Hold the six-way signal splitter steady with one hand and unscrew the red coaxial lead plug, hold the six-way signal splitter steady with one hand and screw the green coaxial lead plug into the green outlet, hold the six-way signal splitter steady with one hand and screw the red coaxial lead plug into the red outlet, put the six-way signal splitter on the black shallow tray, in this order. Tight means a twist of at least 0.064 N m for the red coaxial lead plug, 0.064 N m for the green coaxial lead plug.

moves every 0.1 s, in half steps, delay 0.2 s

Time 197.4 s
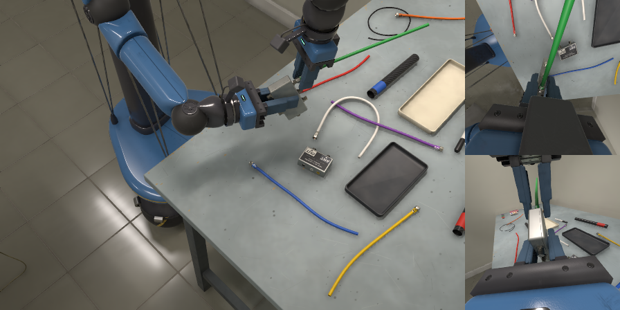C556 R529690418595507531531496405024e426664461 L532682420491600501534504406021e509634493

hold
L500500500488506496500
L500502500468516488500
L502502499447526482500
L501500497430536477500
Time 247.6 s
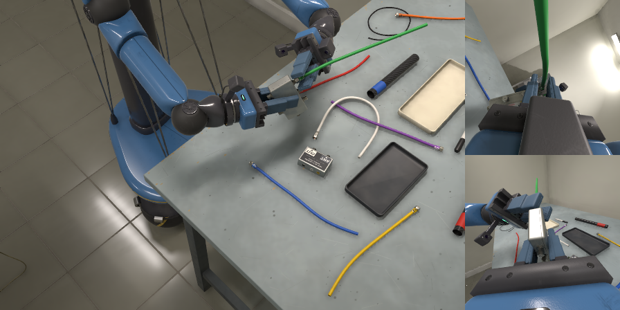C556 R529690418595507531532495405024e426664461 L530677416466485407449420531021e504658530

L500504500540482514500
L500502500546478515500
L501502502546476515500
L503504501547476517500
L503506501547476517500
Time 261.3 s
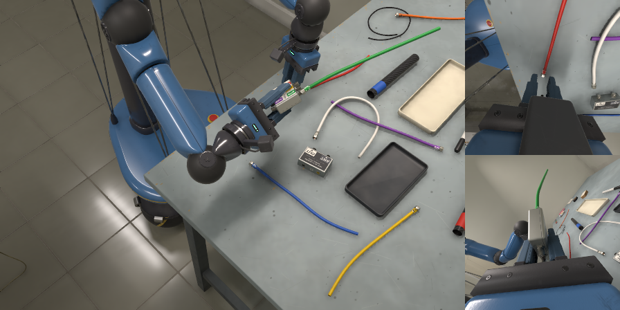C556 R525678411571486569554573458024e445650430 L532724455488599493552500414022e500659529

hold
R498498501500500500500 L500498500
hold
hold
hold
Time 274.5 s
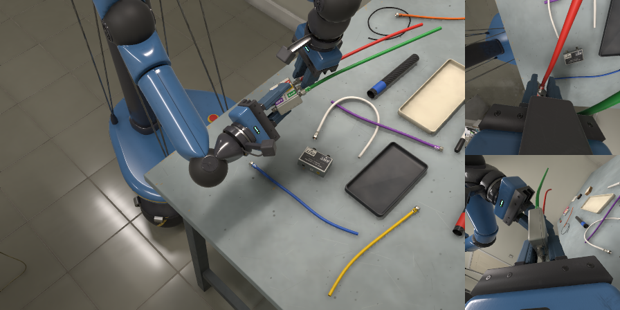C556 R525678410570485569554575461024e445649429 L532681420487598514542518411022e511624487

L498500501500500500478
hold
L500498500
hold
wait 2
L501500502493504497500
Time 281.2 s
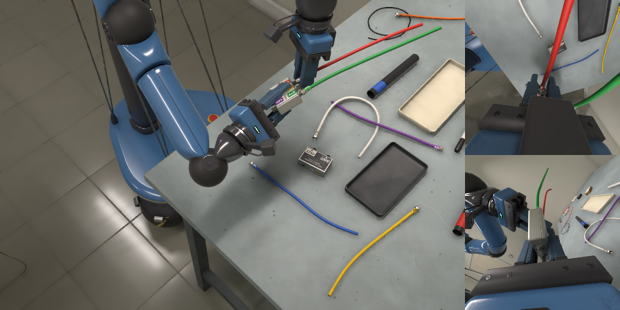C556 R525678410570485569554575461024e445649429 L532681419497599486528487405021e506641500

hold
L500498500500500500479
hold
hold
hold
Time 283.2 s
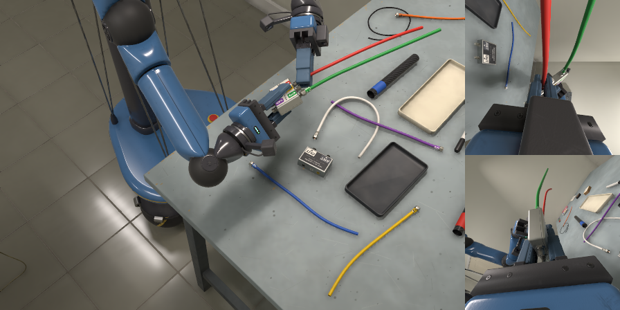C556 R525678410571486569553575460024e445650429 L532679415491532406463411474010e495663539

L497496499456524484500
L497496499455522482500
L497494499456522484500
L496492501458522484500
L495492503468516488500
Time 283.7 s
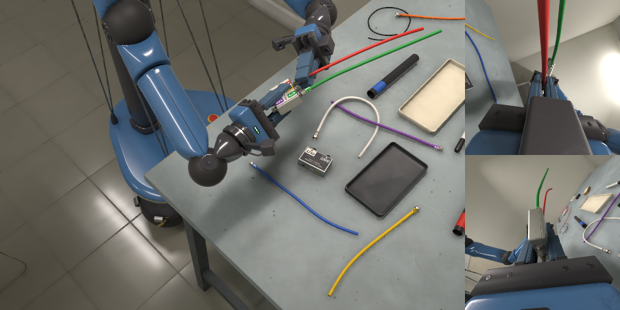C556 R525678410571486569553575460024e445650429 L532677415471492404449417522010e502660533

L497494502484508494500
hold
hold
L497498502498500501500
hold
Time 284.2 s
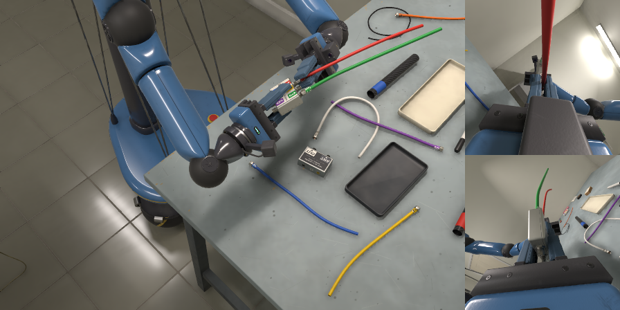C556 R525678410571485569554575461024e445649429 L531676416459474413446430546010e511653522

hold
hold
L500498500500500500511
hold
hold
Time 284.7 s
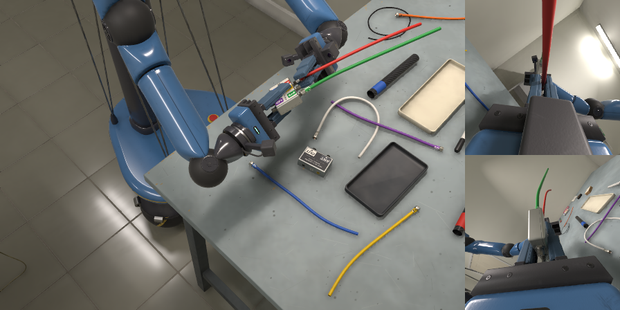C556 R525678410570485570554575461024e445649429 L531676416459474413446430546010e511653522

hold
hold
hold
hold
L499500498509496503500
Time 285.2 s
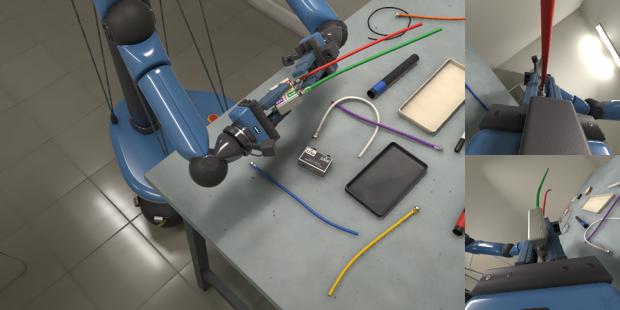C556 R525678410570485569554575461024e445649429 L531676416459474413446430546021e511653522

L499502498525488510500
L500502500535482513500
L501502502539480515500
L501502502542478516500
L503504501544476516500
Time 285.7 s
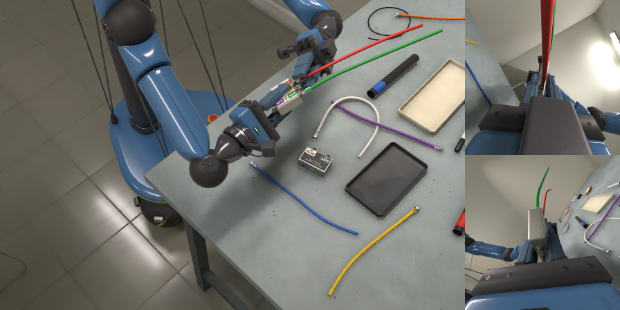C556 R525678410570485569554575461024e445649429 L531677415467487406448420530021e504659530

L503504501544476516500
L503504501544476516500
L503506501544476516500
L503506501544476516500
L504506502547476517500
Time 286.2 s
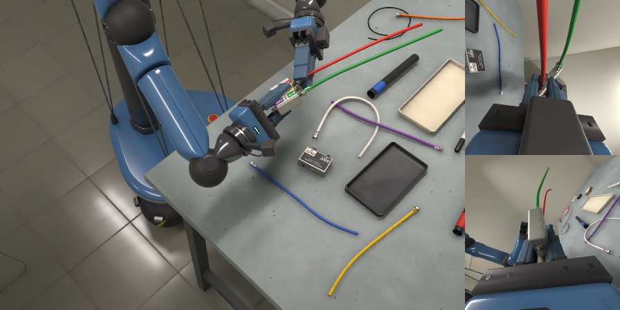C556 R525678410570485569554575461024e445649429 L532678415488524404459410483021e495663539

L502508503556472520500
L503510505567466525500
L504510507575460527500
L501510509585456530500
L498504511582458530500
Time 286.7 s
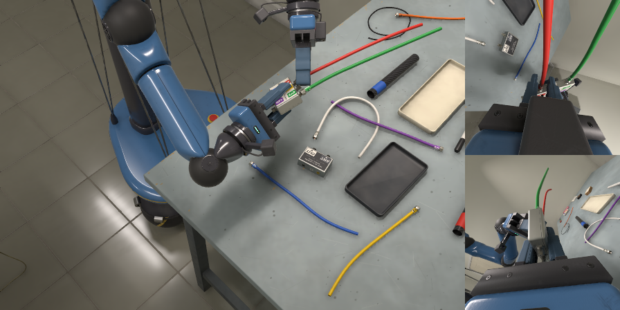C556 R525678410570485569554575461024e445649429 L532680416502568426486427433021e497659529

L498500511568466523500
L498498511546478515500
L498498508522490507500
hold
hold
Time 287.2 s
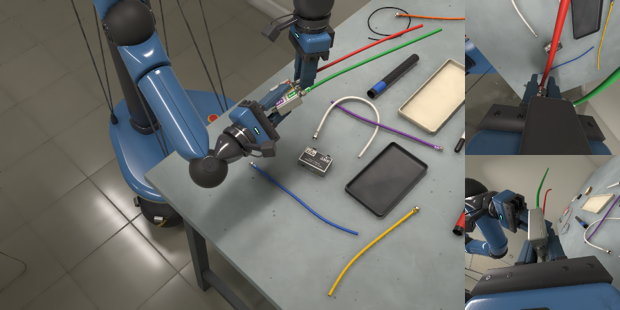C556 R525678410570485569554575461024e445649429 L532681418499599483526484405021e505642501

hold
hold
hold
L500498500500500500479
hold
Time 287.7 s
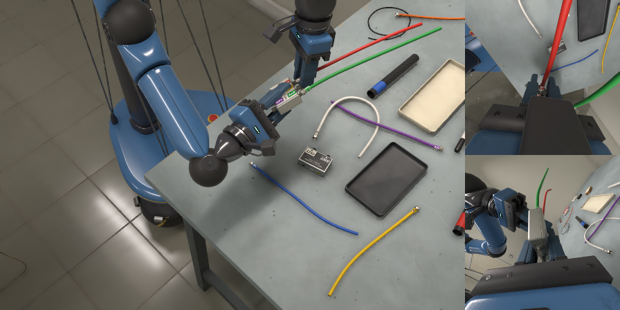C556 R525678410570485569554575461024e445649429 L532681419498599486527487405021e506641500

hold
hold
hold
hold
L500502500491504497500
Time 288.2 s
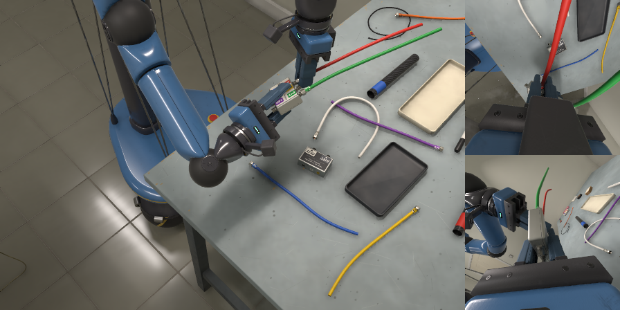C556 R525678410570485569554575461024e445649429 L532681419498599486527487405011e506641500

L500502500470514491500
L500502500447528482500
L501500497427540473500
L499498496418544470500
L498496494423542470500
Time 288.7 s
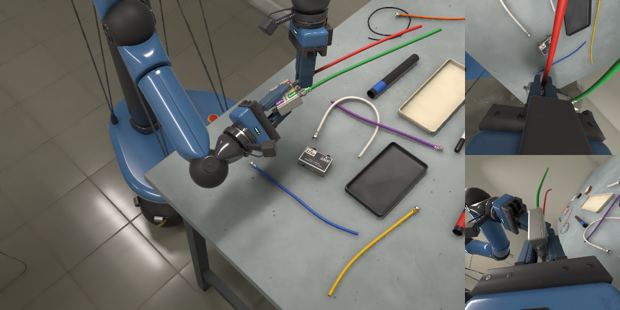C556 R525678410570486570554575461024e445649429 L533681417503590457510456411010e501654518

L498496494429538472500
L498496494440532477500
L499498496451526480500
L498498497455522482500
L497498499456522484500
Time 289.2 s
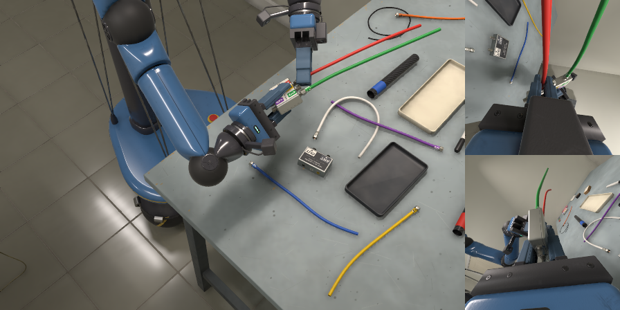C556 R525678410571487570553575460024e445650429 L532680416496546411472414457010e495662537

L497496499457522483500
L499496498457522483500
L498496497456524484500
L496496498456524484500
L496494501457522483500
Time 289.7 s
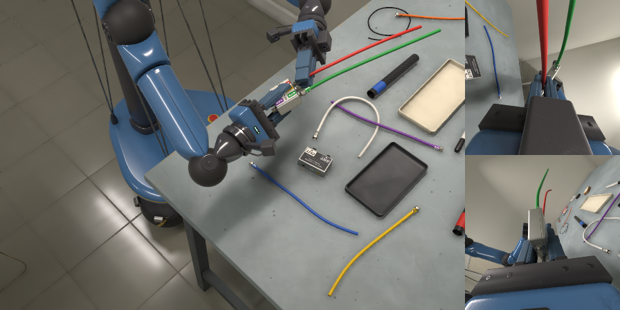C556 R525678410571487569553575460024e445650429 L532678415479507402453412504010e498662537

L494492502458520484500
L495490503468516488500
hold
hold
L497498499498500501500
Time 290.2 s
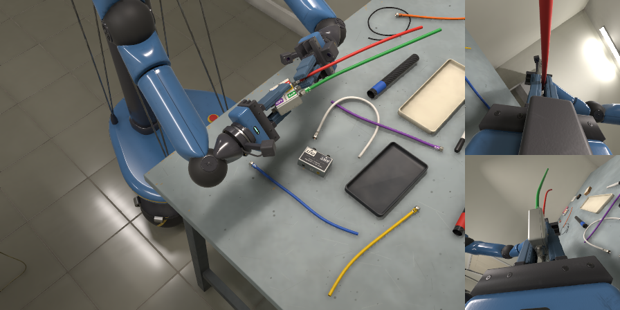C556 R525678410571485569554575461024e445650429 L531676416460475412446429545010e511654523

hold
hold
hold
hold
hold
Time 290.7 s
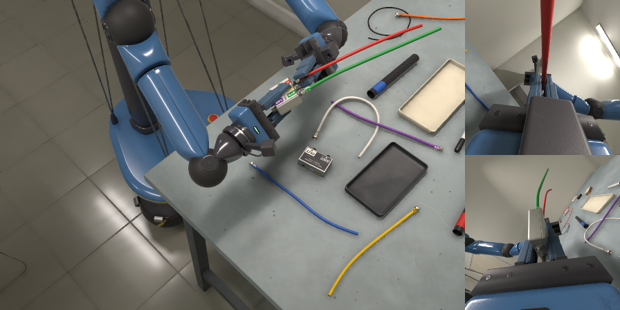C556 R525678410571485569554575461024e445649429 L531676416459474413446430546010e511653522

L498498501500500500511
hold
hold
hold
hold
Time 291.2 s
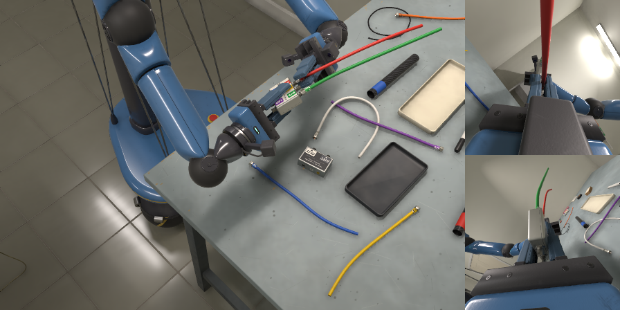C556 R525678410570485569554575461024e445649429 L531676416459474413446430546012e511653522

hold
L500498500501500502500
L500500500513494506500
L500502500528486510500
L498502501538480514500
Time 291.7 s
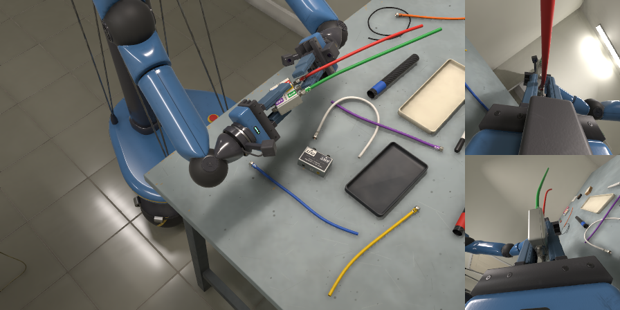C556 R525678410570485569554575461024e445649429 L531676415460475412446428545021e511653522

L500502500540478514500
L503504501542478516500
L503504501544476516500
L503504501544476516500
L503504501544476516500
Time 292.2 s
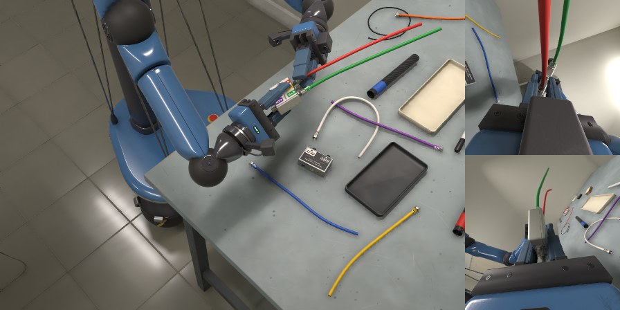C556 R525678410570485569554575461024e445649429 L531678415479507402452412504021e499661536

L503506501545476518500
L503506501545476518500
L504506502548476519500
L503508505559470521500
L503510505569464524500
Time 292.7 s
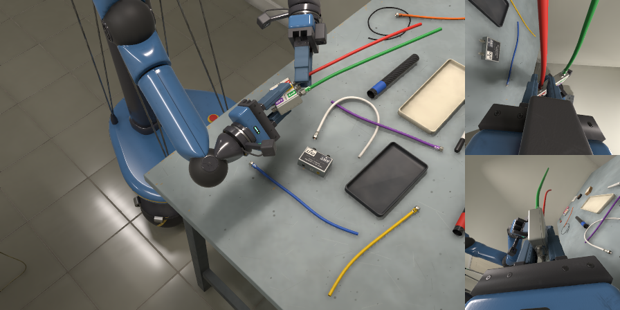C556 R525678410570485569554575461024e445649429 L532679415496546411471415457021e495662537

L503510508578458528500
L499508510586456532500
L498502511579460529500
L498500511564468520500
L497498509539482512500
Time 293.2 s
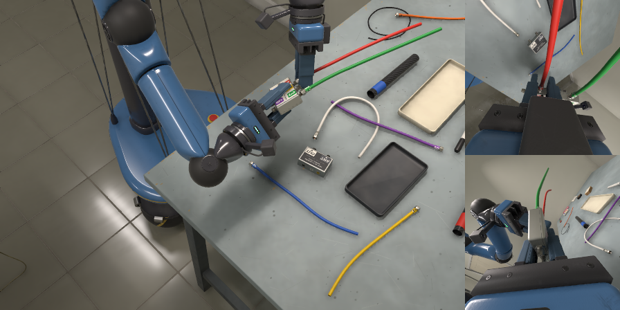C556 R525678410570485569554575461024e445649429 L533681417502593462514462409021e502652514

hold
L499498506504498502500
hold
hold
hold
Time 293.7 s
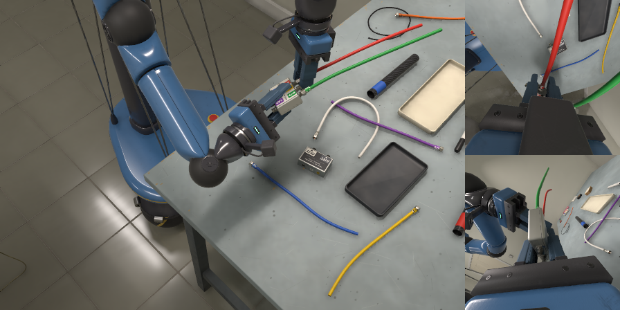C556 R525678410570485569554575461024e445649429 L532681419498599486528488405021e506641500

hold
L500500500497500499479
hold
L499498503500500500500
hold
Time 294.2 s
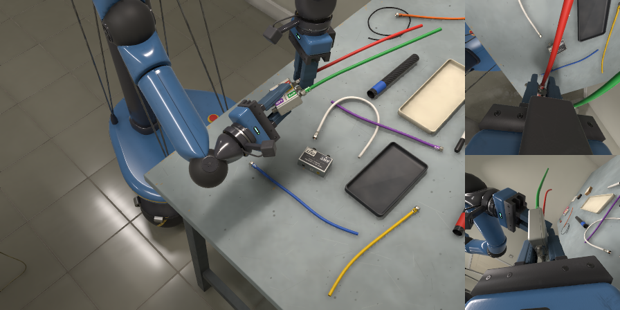C556 R525678410570485569554575461024e445649429 L532681419498599485528486405021e506641500

hold
L500500500
hold
L500502500485508495500
L500502500462520486500
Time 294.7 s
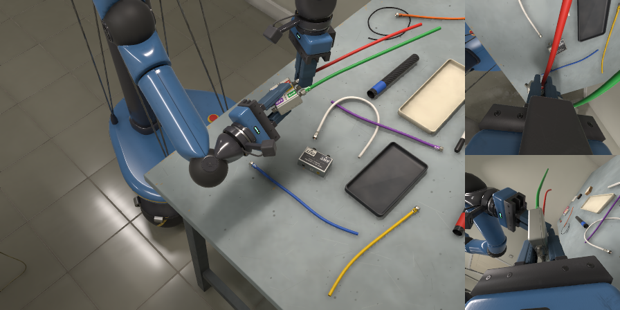C556 R525678410570485569554575461024e445649429 L532681419498599486528487405010e506641500

L502502499440532477500
L502500496424542471500
L499498496420544469500
L498496494424540471500
L498496494432536473500
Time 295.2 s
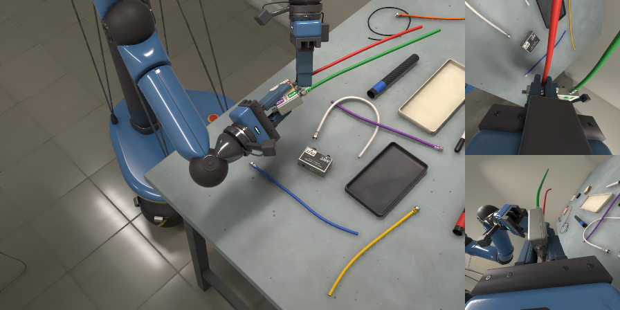C556 R525678410570487570553575460024e445649429 L533681417503579438497438421010e500655520

L498498494441530476500
L499498496452524481500
L499498498457522483500
L499498498457522483500
L499498498456522484500
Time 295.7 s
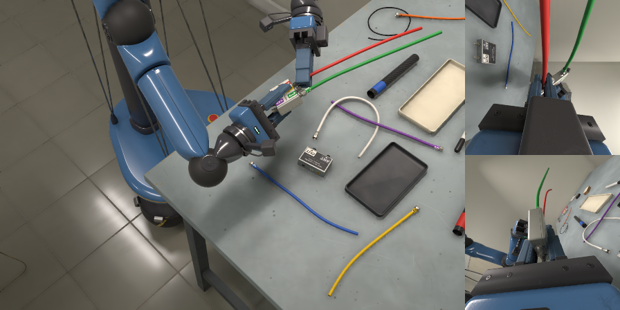C556 R525678410571487569553575460024e445650429 L532679415491532406464411473010e495662539

L499496498456522484500
L498496497455522482500
L496494498456522481500
L496494501460520483500
L496492501461520485500
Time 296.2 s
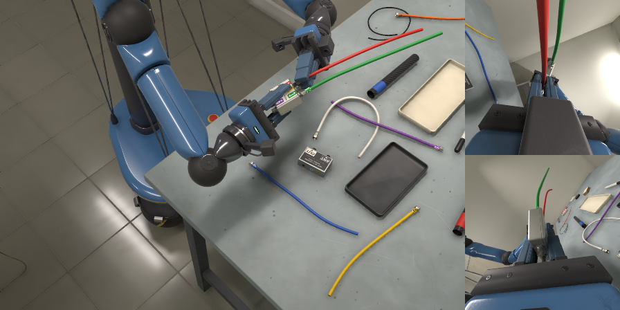C556 R525678410571487569553575460024e445650430 L532678415471492404449417522010e501660534

L497492502472514490500
hold
hold
hold
hold
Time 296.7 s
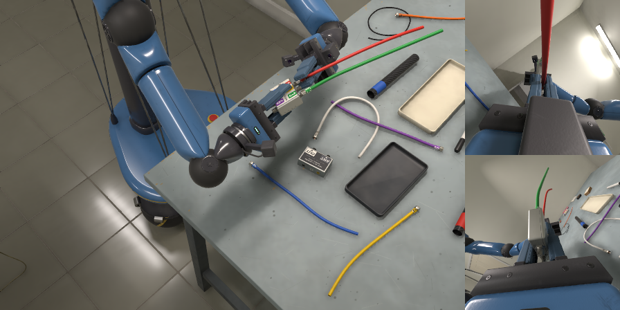C556 R526678410571485569554575461024e445649429 L531677416459474413446430546010e512653522

hold
L499498498
L499498498498500501511
hold
hold
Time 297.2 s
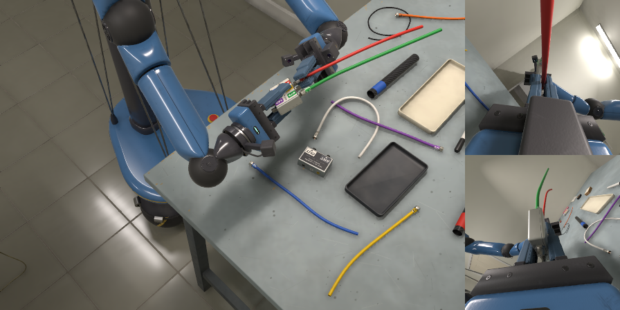C556 R525678410571485569554575461024e445649429 L531677416459474413446430546010e512653522

hold
hold
hold
L500500500506498501500
L500502500520492506500
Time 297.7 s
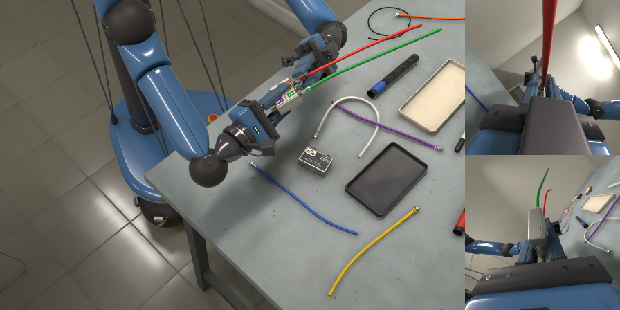C556 R525678410570485569554575461024e445649429 L531676416459473413446430547021e512653522

L500502500531484511500
L501502502538480514500
L501502502542478516500
L503504501543476517500
L502504499544476516500
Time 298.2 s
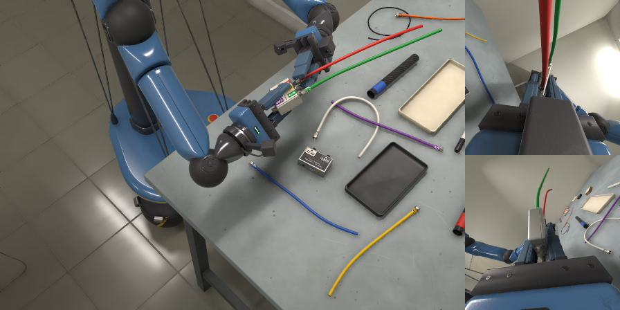C556 R525678410570485569554575461024e445649429 L531677415472494404449416520021e503659532

L503504501544478516500
L503504501543478517500
L503506501544476516500
L501506502546476515500
L502506503551474519500
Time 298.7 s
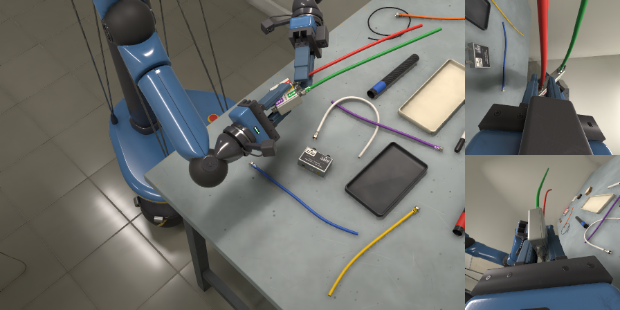C556 R525678410570485569554575461024e445649429 L532678415491532406463411473021e495663539

L503510505563468523500
L504510507573462527500
L503510508582456530500
L501508509585456530500
L498502511574462525500
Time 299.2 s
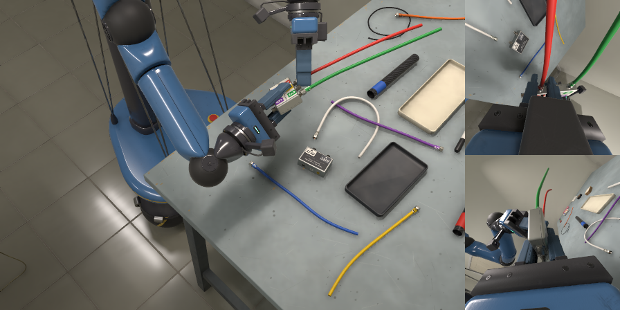C556 R525678410570485569554575461024e445649429 L532681416504579438497438421021e498658526

L496498512556472520500
L498498508531486511500
L499498506509496503500
hold
hold
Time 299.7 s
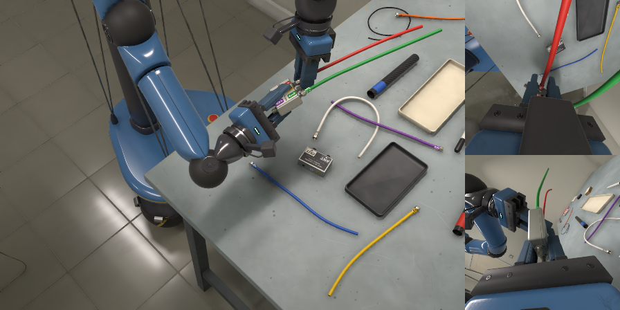C556 R525678410570485569554575461024e445649429 L532682418498599485527486405021e506641500

L500498500
hold
hold
hold
hold
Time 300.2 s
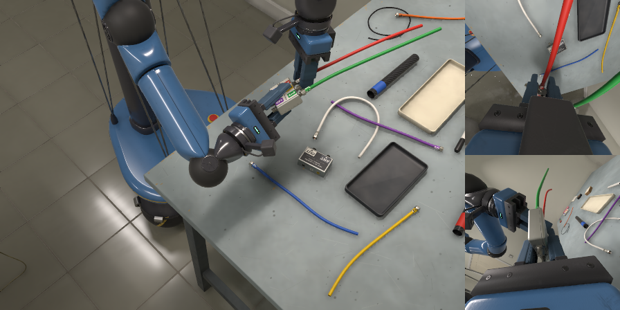C556 R525678410570485569554575461024e445649429 L532681419498599485528486405021e506641500

hold
hold
L500500500500500500479
hold
hold
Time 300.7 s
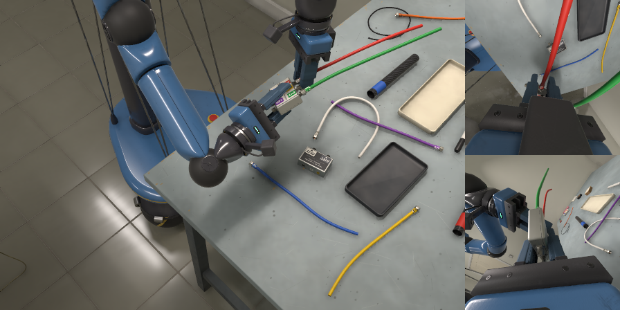C556 R525678410570485569554575461024e445649429 L532681419498599485527486405021e506641500

hold
hold
hold
L500500500493504497500
L500500500472514490500
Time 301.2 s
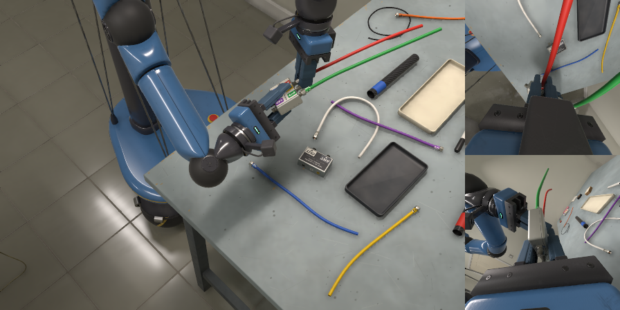C556 R525678410570485569554575461024e445649429 L532681418498599485527486405010e506641500

L500502500450526483500
L501500497430538474500
L499498496418544470500
L499496496421542471500
L498494494428538471500
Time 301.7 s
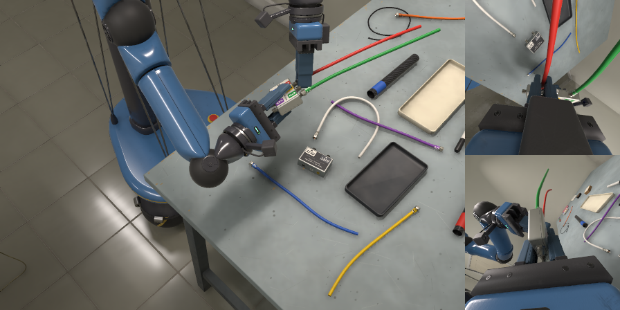C556 R525678410570486570554575461024e445649429 L533681417503582444501444417010e501654517

L498496494439532476500
L499498496449526481500
L498498497455524482500
L499498498457522483500
L498496501457522483500
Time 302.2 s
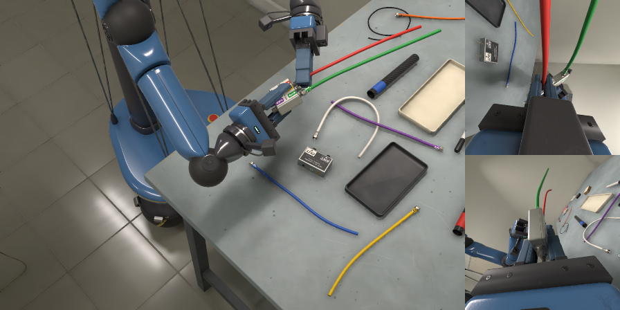C556 R525678410571487569553575460024e445650429 L532679415492535407465411470010e495662538

L497496499456522484500
L497496499456522484500
L497496499457524483500
L497494499457522483500
L496494501458520484500
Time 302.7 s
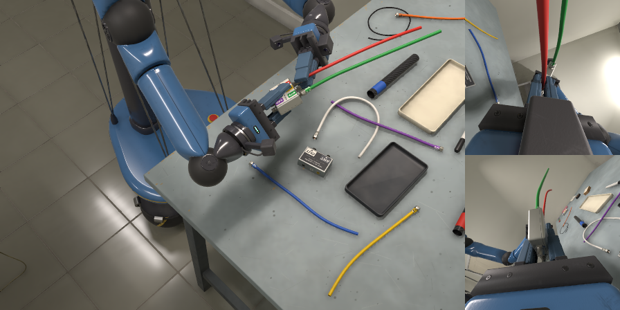C556 R525678410571487569553575460024e445650429 L531678415474496404450415517010e500661535

L495492503466516489500
L497494502484508494500
L498496501496504498500
hold
hold
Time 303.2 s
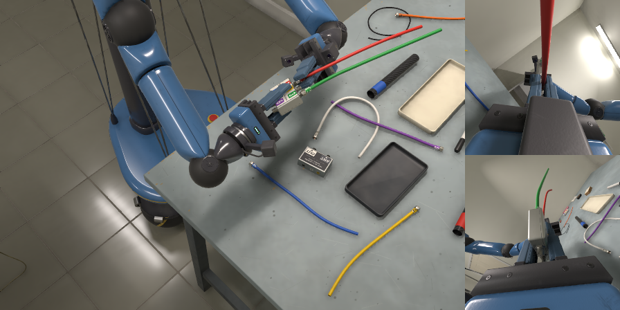C556 R525678410570485569554575461024e445649429 L531677415459474413446430546010e511653522

hold
L500500500500500500511
hold
hold
L498498501
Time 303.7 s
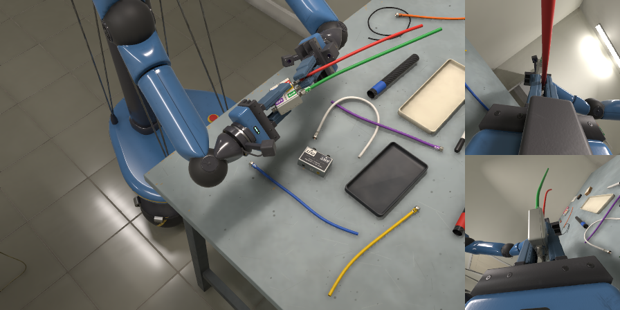C556 R525678410571485569554575461024e445649429 L531676416459474413446430547010e512653522

hold
hold
hold
L500500500512494504500
L502502499528486510500
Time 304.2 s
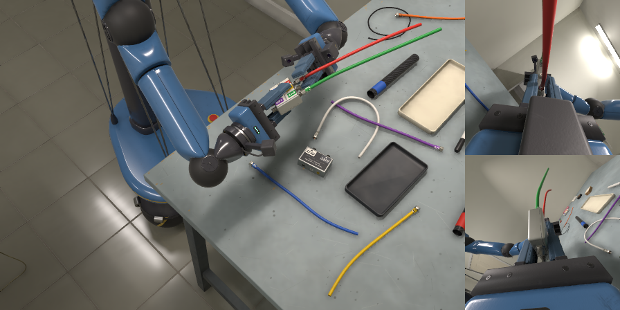C556 R525678410570485569554575461024e445649429 L531676416459474413446430547021e512653522

L500504500536482515500
L500502500539478515500
L501502502543476515500
L503504501544476516500
L504504499543478517500
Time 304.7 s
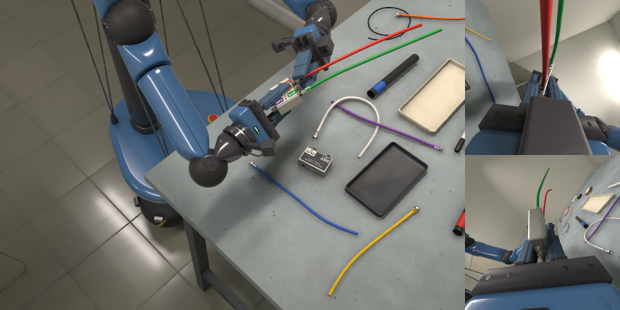C556 R525678410570485569554575461024e445649429 L531677415474498403450415515021e501660533

L503504501544478516500
L503506501545476518500
L501506502545476518500
L502506503547476517500
L502508503559470521500
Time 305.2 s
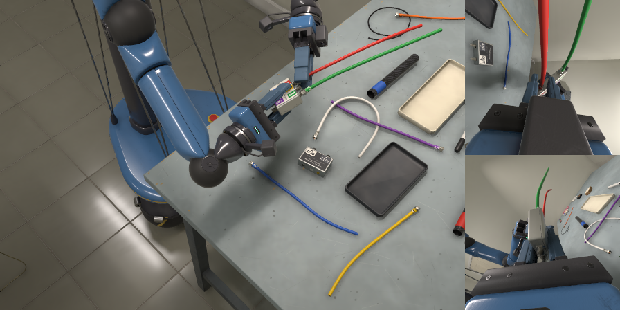C556 R525678410570485569554575461024e445649429 L532679415493537407466412467021e495662539

L503510505569464524500
L504508507578460528500
L501510509586456532500
L500504512578458528500
L498500511565468522500
